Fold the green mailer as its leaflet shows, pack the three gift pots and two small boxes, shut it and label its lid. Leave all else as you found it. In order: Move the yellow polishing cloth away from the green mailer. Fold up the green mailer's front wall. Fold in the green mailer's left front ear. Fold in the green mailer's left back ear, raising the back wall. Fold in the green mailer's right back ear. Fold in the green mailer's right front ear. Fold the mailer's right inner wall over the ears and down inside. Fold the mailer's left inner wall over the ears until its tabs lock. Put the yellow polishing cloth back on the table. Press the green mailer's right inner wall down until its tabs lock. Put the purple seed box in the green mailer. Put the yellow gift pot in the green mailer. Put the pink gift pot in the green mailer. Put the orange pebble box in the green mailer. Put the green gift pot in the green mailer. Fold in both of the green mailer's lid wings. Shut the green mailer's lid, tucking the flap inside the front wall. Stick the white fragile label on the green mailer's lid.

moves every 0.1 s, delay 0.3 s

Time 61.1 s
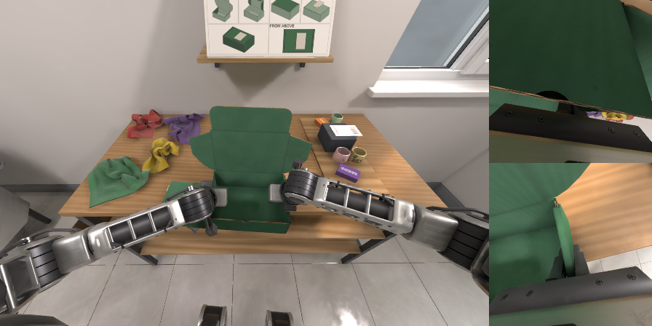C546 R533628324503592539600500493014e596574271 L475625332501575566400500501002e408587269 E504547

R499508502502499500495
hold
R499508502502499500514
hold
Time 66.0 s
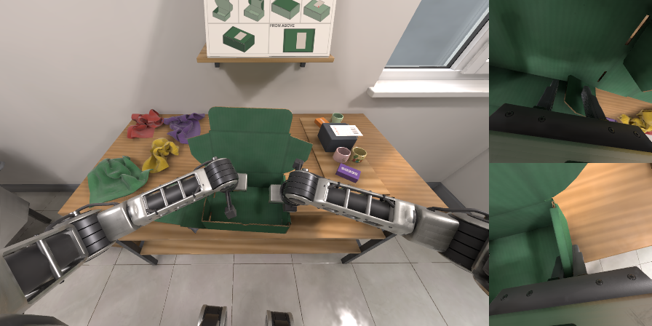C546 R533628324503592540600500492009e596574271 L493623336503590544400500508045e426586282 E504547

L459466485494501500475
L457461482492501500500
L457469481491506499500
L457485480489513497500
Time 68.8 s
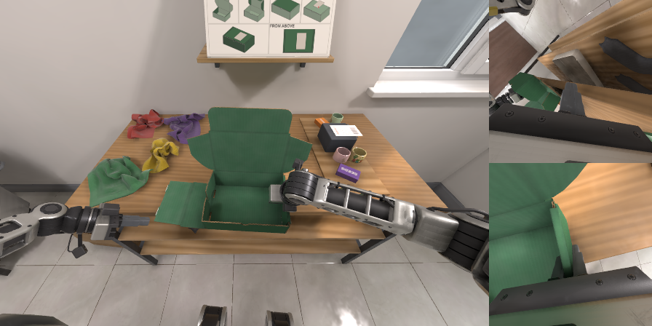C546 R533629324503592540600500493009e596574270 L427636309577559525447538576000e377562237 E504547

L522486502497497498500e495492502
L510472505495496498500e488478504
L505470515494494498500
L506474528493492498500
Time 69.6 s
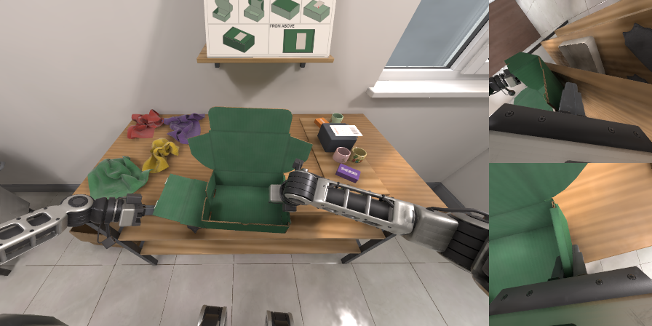C546 R533629324503592540600500492009e596574271 L442625320579555528441552563000e378562244 E504547

L527469500486491499500
L531471499485490499500
L533475499483489499500
L533481499482488499500
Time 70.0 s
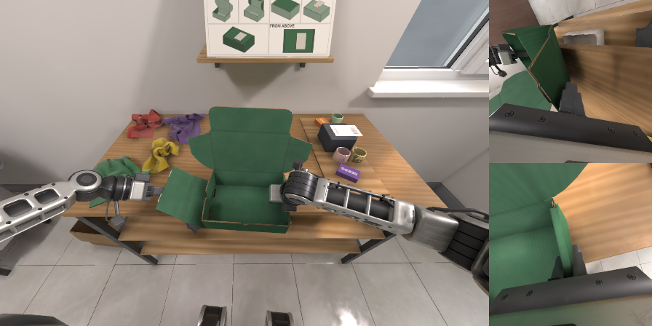C546 R533629325503592540600500492009e596574271 L452612325576559527435563542000e377558250 E504547

L531491499483487500500
L527500499485488500540
L521510499490492499540
L517517499495495499540
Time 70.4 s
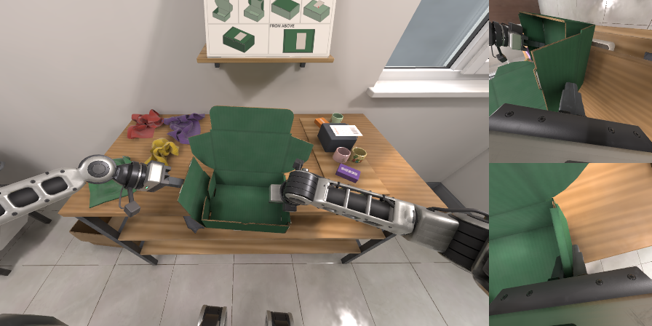C546 R533629325503592540600500492009e596574270 L464605325572565525431570518000e378557257 E504547

L515519500498498503500
L515519500500499509497
L511519501501499516500
L506518501502499522488
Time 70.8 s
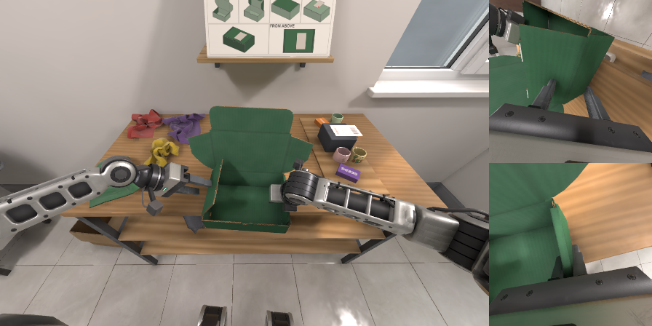C546 R533629325503592540600500492009e596575271 L473611324568569525428569505055e383564261 E504547

L503515502503499524500
L500514503504498525500
L498514504505498526500
L497512505505498526484e526510524
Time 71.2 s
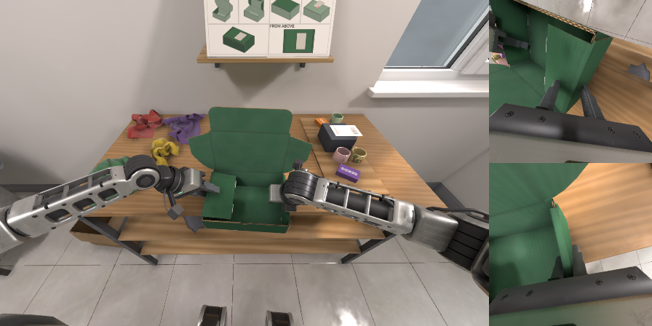C546 R533629325503592540600500492009e596574271 L476617325544585530411544507041e390570268 E504547

L496510505504499525500e527507525
L497508506505500523500
L495506508507499515500
L493504509509499505482
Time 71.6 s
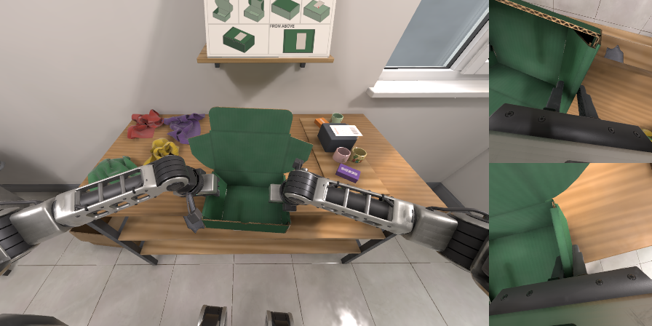C546 R533629325503592539600500492009e596574271 L475620326515592537401513507026e401574278 E504547

L493501506507500501500
L495500504
L496501503
hold
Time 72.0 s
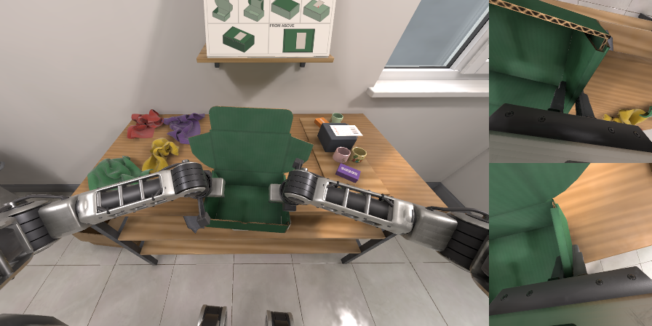C546 R533628325504592540600500491009e596575271 L474620328505588547400502508016e403575280 E504547

hold
hold
hold
L496498501500500502500
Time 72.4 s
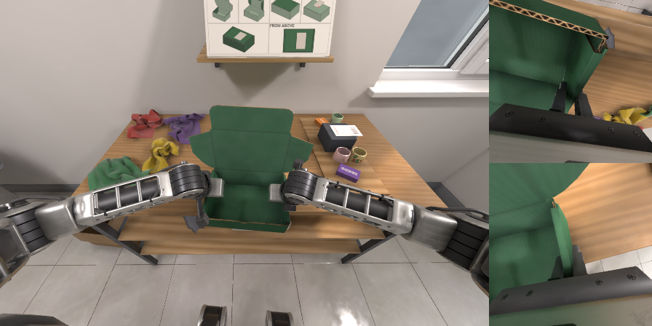C546 R533628325504592540600500491009e596575271 L474620328506588547400502508015e403575279 E504547

L496495500500502502500
L497496500
hold
L498503501
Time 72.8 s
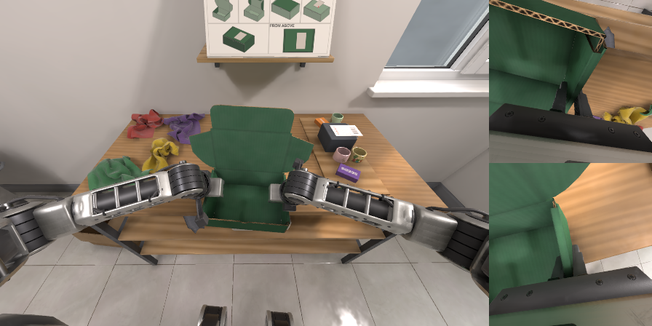C546 R533628325502592540600501491009e596575271 L474619328506588547400501509013e402574279 E504547

L498505501
hold
hold
hold
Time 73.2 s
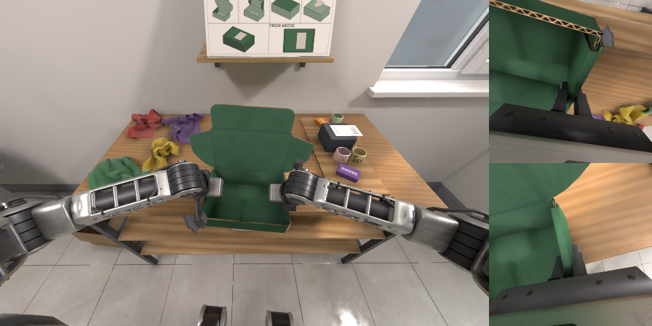C546 R533628325503591540600501491009e596575271 L474620328506588547400501510013e402574279 E504547

L499502501500501502500
L499503502500501502514
L499507505500500502507
L500511507500500501500
L500514508
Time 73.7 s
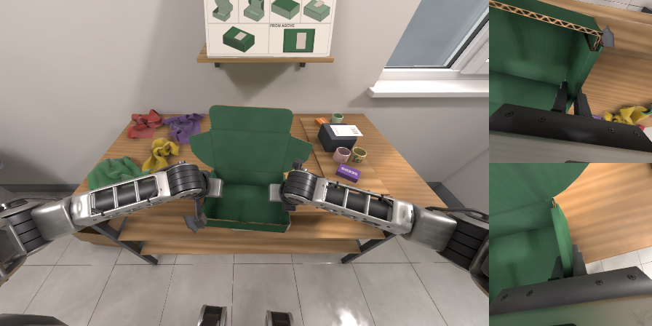C546 R533628325504591540600500491009e596575271 L474620329506588547401501510021e402574279 E504547

L500514507
L499510505
L498505504
hold
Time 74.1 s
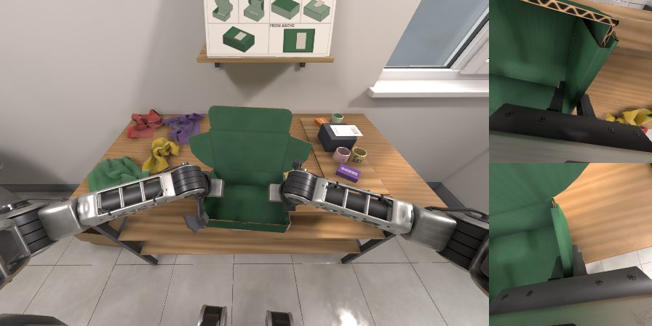C546 R533628325503592540600500492009e596575271 L474624331506588547401501511021e404576279 E504547

hold
L498502502500500501488
hold
hold
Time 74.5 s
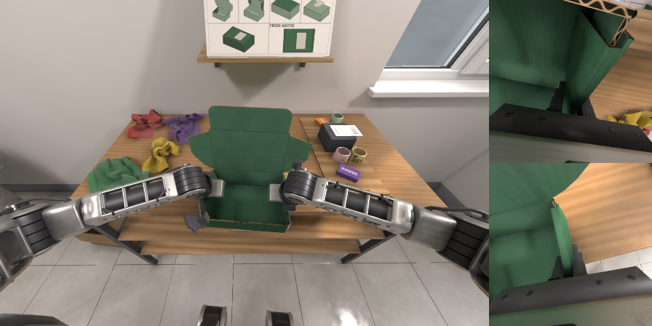C546 R533628325503592540600500492009e596575271 L474625332506588547401501511021e404576279 E504547

hold
hold
L499502501500500501495
L499502501500500501504
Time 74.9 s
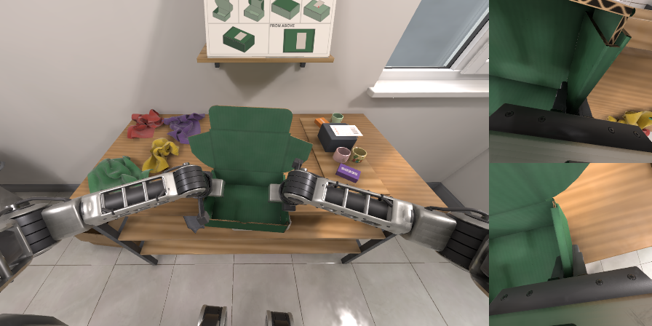C546 R533628325503592540600500492009e596575271 L474625332506588547401501511013e404576279 E504547

hold
hold
hold
hold
hold
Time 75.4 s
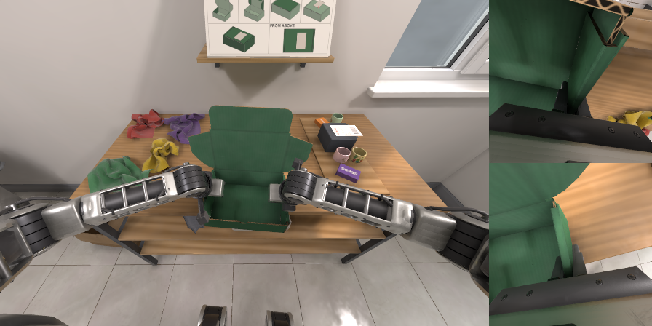C546 R533628325503592540600500491009e596575271 L474625332506588547401501511011e404576279 E504547

L500504501500500501515
L500507501500500501503
L500510500
L501509500
L500509500
hold
L500508499
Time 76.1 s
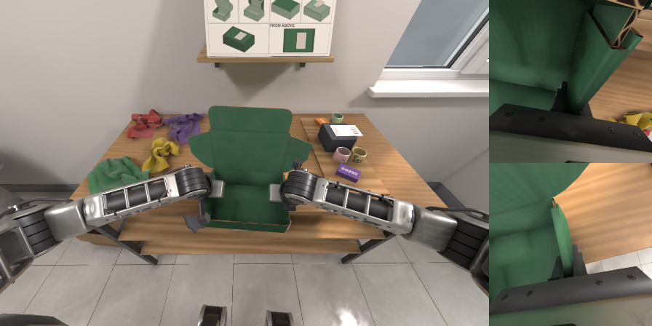C546 R533628325503591540600500492009e596575271 L474628333505588547401500511014e405577279 E504547

hold
hold
L500507500501500500486
hold
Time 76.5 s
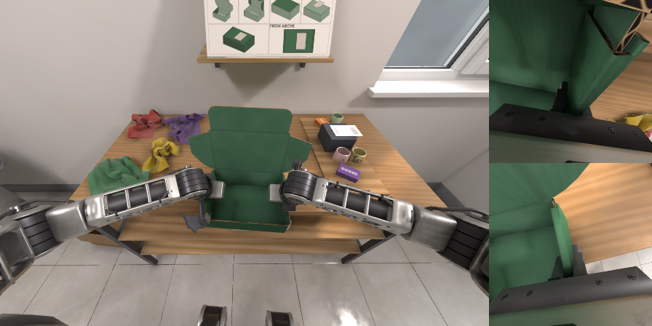C546 R533628325503591540600500492009e596575271 L474628333505589546401500511014e405577279 E504547

hold
hold
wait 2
L500507500
hold
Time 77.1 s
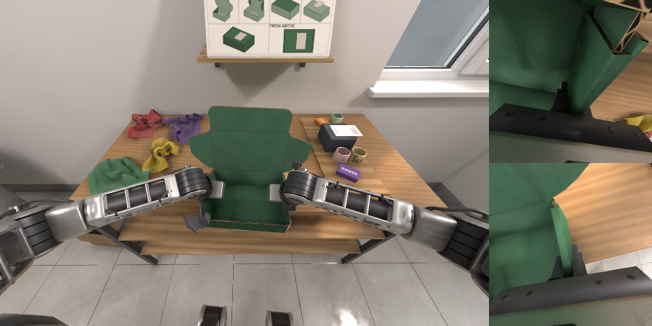C546 R533628325503591540600500492009e596575271 L474628333505589546401500511010e405577279 E504547

hold
hold
L500507500501500500514
hold
L501508500
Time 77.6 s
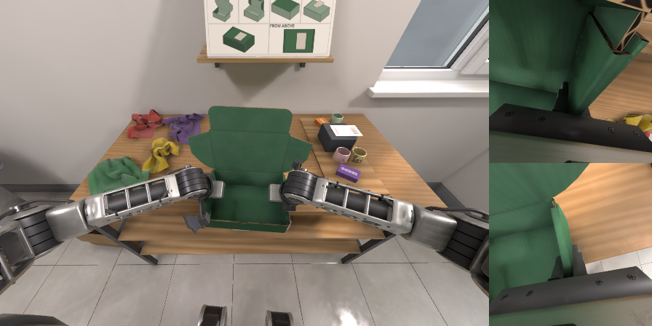C546 R533628325503591540600500492009e596575271 L474628333505589546401500510009e405577279 E504547

L501509500
L501510500501501500504
L500510500501500500487
hold
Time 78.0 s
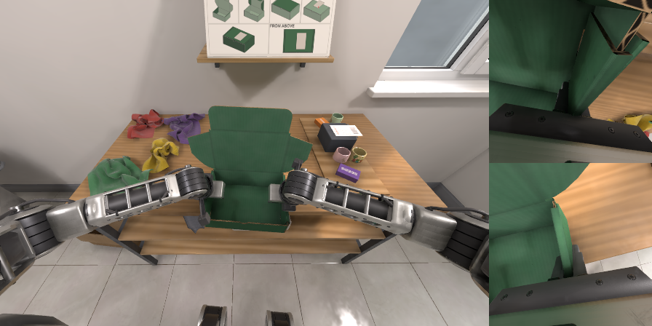C546 R533628325503591540600500492009e596575271 L474628333505589546401500510024e405577279 E504547

hold
hold
hold
hold
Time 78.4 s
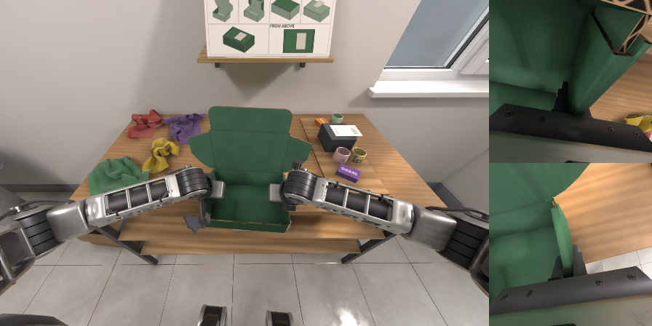C546 R533628325503592540600500492009e596575271 L474629333505589546401500510011e405577279 E504547

hold
hold
R501502500 L500509500501500500511
R500500500 L500507500
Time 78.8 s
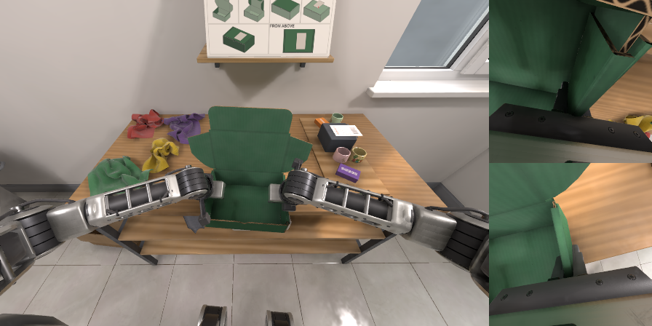C546 R533628325503592540600500492009e596575271 L474629333505589546401500510011e405577279 E504547

R500499500 L499495500
L499481500502500501500e496492504
L500466501e496488508
R501499502 L499459500e496486509
R508499512500498500500 L493454500500500500500e492483508
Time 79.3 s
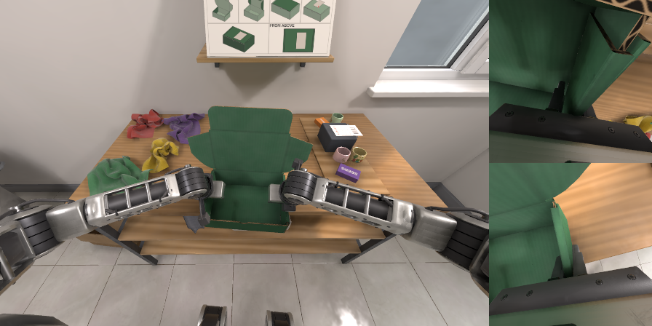C546 R533628324503591540600500492009e596574270 L473625332505589546401500510022e404575279 E504547

R516499524500496500500 L483452501498499500528
R523500529500495500500 L464464502496497500500
R532504529499497496500 L444477503494496501500
R520500530500495499500 L440487501493497501500
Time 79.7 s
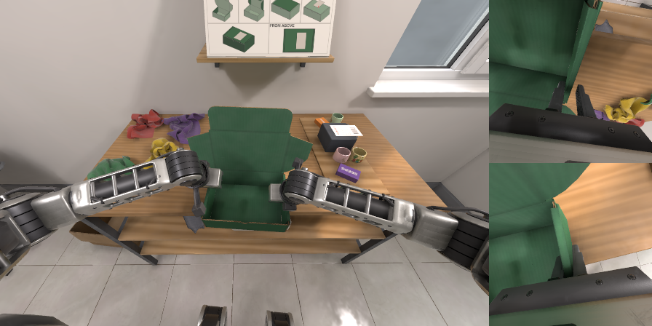C546 R533627328500591541600502496009e598572271 L472609332506589546401501511025e401569283 E504547

R520500530501495500500 L440491502493496501500
R521500529501496500500 L441493505493496500500
R520501527502495500500 L443494511493497500500
R519501526502495500500 L453501526496498501500
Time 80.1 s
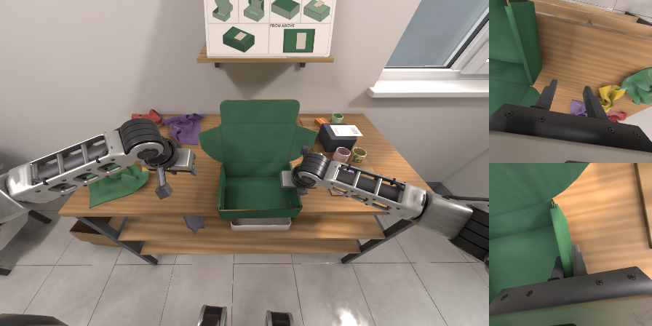C546 R544628340499592539600500503009e600568273 L450600333502592539400500506050e386557273 E504547

R519501527501495500500 L466508542498499501525
R519502527501496500500 L475513552499499500500
R518501526501496500500 L478515556e520508528
R517501526502495500500 L479515556
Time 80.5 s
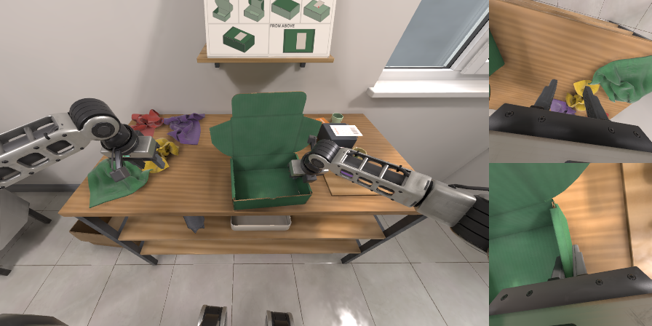C546 R553627352496592540600500510009e600565275 L428599342500595531400500502050e382553271 E504547

R517501525502495501514 L480514555
R511501516502497501513 L482514551
L483513548
R500495500 L488509535
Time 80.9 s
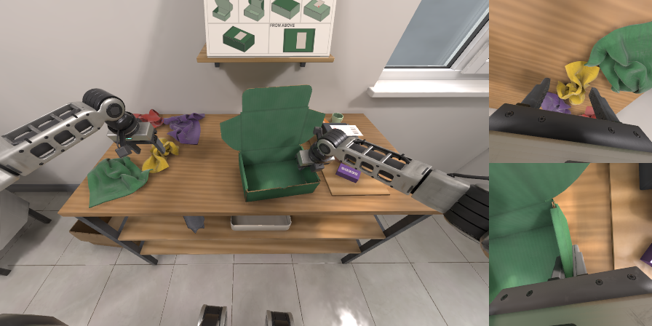C546 R561627362493592539599500516009e597563279 L418604365501595530400501501075e393556283 E504547

R500482500 L495504517
R500468500
R499460500
R500457496499504500500
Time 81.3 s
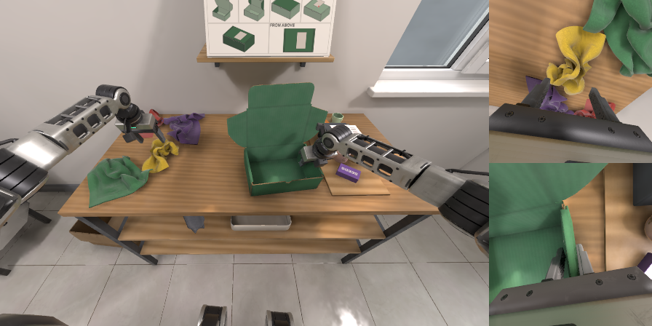C546 R562626365492591540598500518023e598562279 L412609382501595530400501501075e404555293 E504547

R500455489498510502500 L501501501
R499462477496519505516
R499475465495529508500
R499487458494535509500
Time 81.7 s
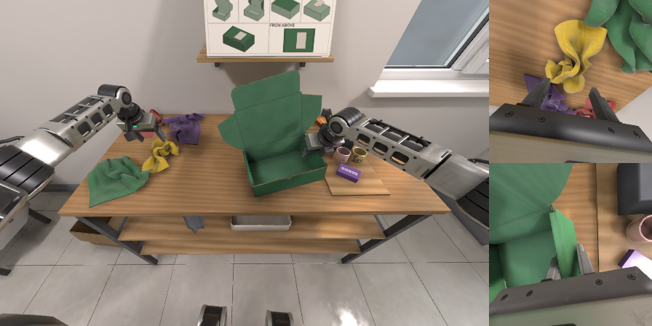C546 R562609364494592540599501514024e602555279 L412609382500595531400500501075e404555293 E504547

R499492456493537509500
R498493456492537509500
R498493455492538509500e510499489
R497492455493538509500
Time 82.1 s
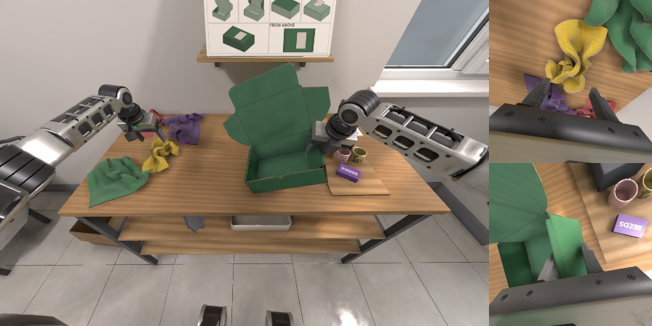C546 R562599349500594535595511471041e608554273 L412609382500595531400500501075e404555294 E504547

R497492454493537509500
R497493454493537510500
R497492455493537510500
R498494465494529507500
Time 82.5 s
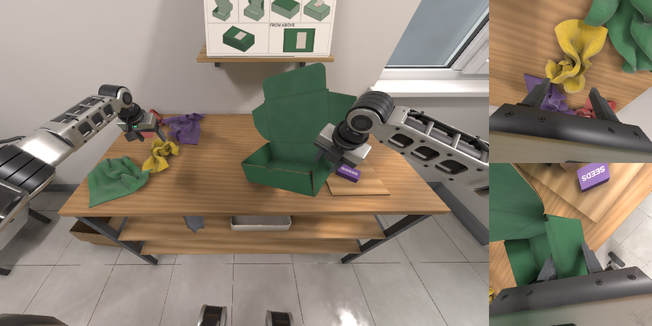C546 R561595327504597523558517421041e612554268 L412609382500595531400500501075e404555294 E504547

R498497483497515503500
R499500496
hold
hold
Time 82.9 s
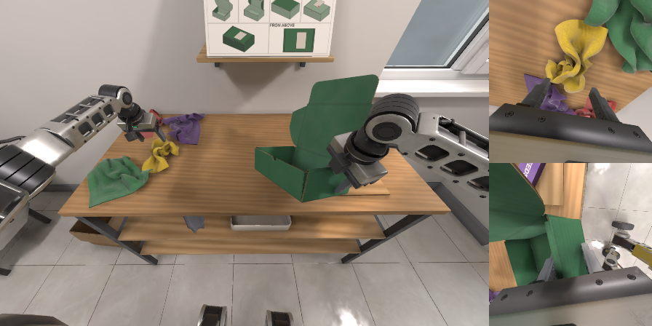C546 R560592314502599515521515403041e615555264 L412609382500595531400500501075e404555294 E504547

R499500500500500501490
R499500500500500501490
R500500500500500500490
hold
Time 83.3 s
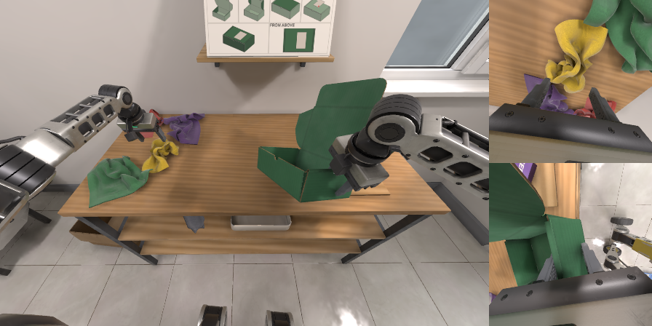C546 R559592313502599515521514403041e615555264 L412609382500595531400500501075e404555294 E504547

hold
R500499500501500500490
R500499500501500500490
R500500500501500500490
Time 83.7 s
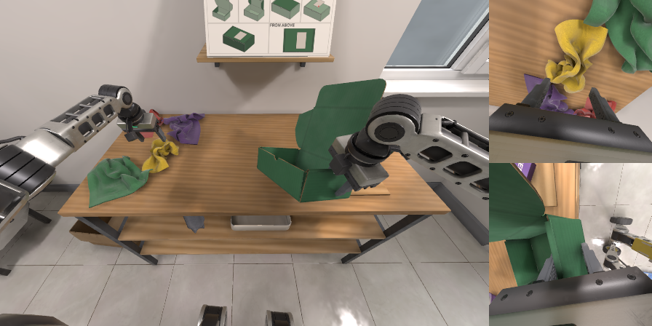C546 R559592313501599514521514403032e615555264 L412609382500595531400500501075e404555294 E504547

R500500500500500500490
R500500500500500500490
R500499500501500500493
hold
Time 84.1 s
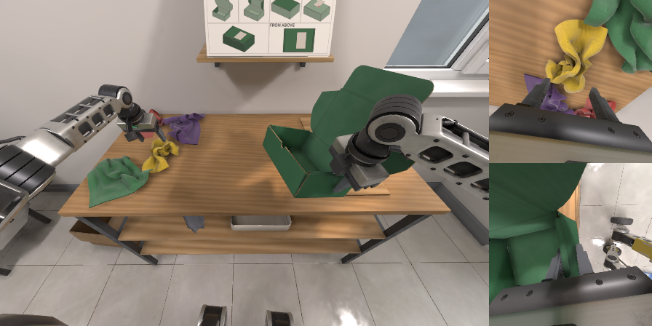C546 R559592313502599515521514403014e615555263 L412609382500595531400500501075e404555294 E504547

R500503507501494499500
R501507519502485497496
R502509528504478495500 L500500500
R502510531505475494500
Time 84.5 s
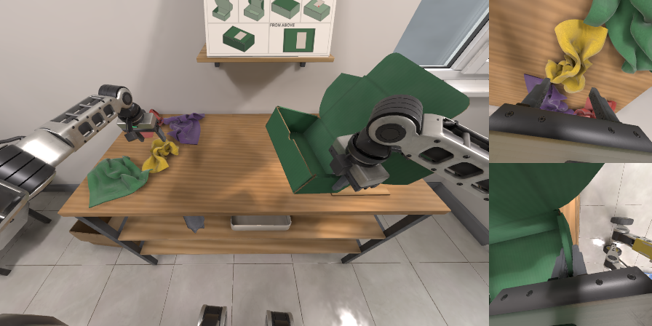C546 R559592314502599515522515403009e615555264 L412609382500595531400500501075e404555294 E504547

R502510532505475494500
R501510532505476494500
R501510532505476494500
R501510531505476495500
